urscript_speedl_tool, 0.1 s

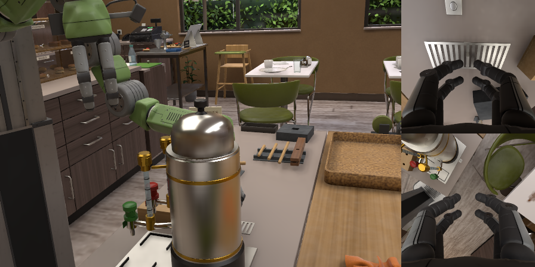R -167 129 641, 5 100 1, 27 -1 -96, 26, tips 18 -21 147, 18 21 147, -18 21 147, -18 -21 147. L 42 555 1042, 5 98 17, -94 -1 34, 17, tips 19 17 146, 18 -17 145, -18 -16 145, -18 16 145. Base. Camera 1331, -1 29 96, 100 5 0

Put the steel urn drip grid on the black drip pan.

speedl(in_tool([0.000, 0.000, 0.000, 0.00, 0.00, 0.00]), a=5) # right
rq_move(203) # right
set_thumb([0.000, 0.000, 0.000]) # right
set_index([0.000, 0.000, 0.000]) # right
set_middle([0.000, 0.000, 0.000]) # right
set_ring([0.000, 0.000, 0.000]) # right
speedl(in_tool([0.007, 0.004, 0.033, 0.02, -0.03, 0.00]), a=5) # left
rq_move(235) # left
set_thumb([0.000, 0.000, 0.000]) # left
set_index([0.000, 0.000, 0.000]) # left
set_middle([0.000, 0.000, 0.000]) # left
set_ring([0.000, 0.000, 0.000]) # left
set_base([0.000, 0.000, 0.00])
